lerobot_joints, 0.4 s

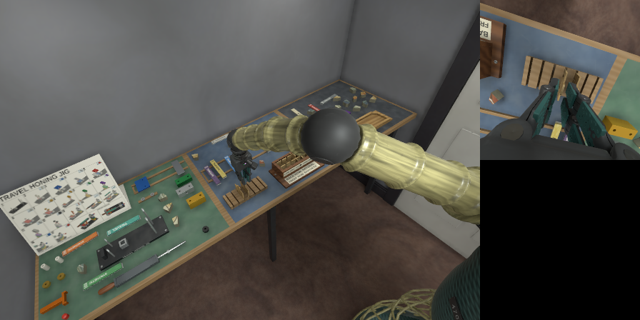R joints 122 -7 -37 86 45 -53 -1, 817 -454 116, 0 -1 -100, 72 70 -1, 16. Torso joints 640. Base. Camera 590 233 954, 23 -67 -71, -97 -21 -11
{"j1.pos": 121.6, "j2.pos": -7.4, "j3.pos": -37.2, "j4.pos": 86.0, "j5.pos": 44.9, "j6.pos": -53.0, "j7.pos": -1.2, "grip.pos": 14, "t1.pos": 639.9, "forward.pos": 0.0, "left.pos": 0.0, "turn_left.pos": 0.0}

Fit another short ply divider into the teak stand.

{"j1.pos": 121.5, "j2.pos": -7.3, "j3.pos": -36.9, "j4.pos": 85.6, "j5.pos": 45.0, "j6.pos": -52.8, "j7.pos": -1.0, "grip.pos": 14, "t1.pos": 639.8, "forward.pos": 0.0, "left.pos": 0.0, "turn_left.pos": 0.0}
